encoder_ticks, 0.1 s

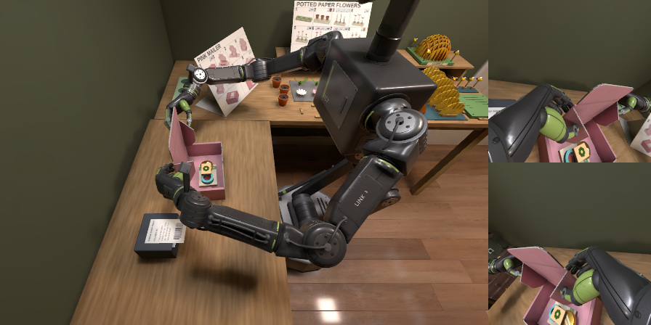R joints 50 35 -41 75 100 -49 26, 603 -97 966, -16 89 -42, 99 14 -7, 33, tips 13 23 124, 21 71 125, 4 72 125, -12 70 122, -27 72 109. L joints 56 37 -52 72 111 -46 21, 607 93 965, -19 -89 -42, -98 18 8, 31, tips 14 -24 124, 21 -70 125, 4 -69 125, -13 -70 121, -27 -72 109. Torso joints 406. Base. Camera 476 556 1533, -11 -63 -77, -99 14 2
2613,2443,1582,2907,3182,1487,2346,33,13,23,124,21,71,125,4,72,125,-12,70,122,-27,72,109,2686,2467,1454,2865,3312,1528,2284,31,14,-24,124,21,-70,125,4,-69,125,-13,-70,121,-27,-72,109,406,0,0,2048

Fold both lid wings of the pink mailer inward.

2620,2444,1564,2911,3185,1501,2354,25,16,29,123,21,68,125,4,71,125,-12,68,122,-27,69,109,2688,2463,1449,2868,3305,1535,2293,25,16,-28,123,21,-67,124,4,-67,124,-13,-65,121,-27,-67,109,406,0,0,2048
